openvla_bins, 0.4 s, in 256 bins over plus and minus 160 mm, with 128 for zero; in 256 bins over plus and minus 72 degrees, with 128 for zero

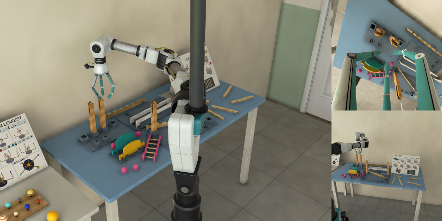R -343 -80 2130, 0 86 52, 70 -37 61, 44, tips 0 -28 200, 24 14 200, -25 14 200. Base. Camera 1296, 0 -85 -52

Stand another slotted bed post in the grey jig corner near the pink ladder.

87 137 125 128 128 128 64 128 128 128 128 128 128 128 128 128 128 128 128
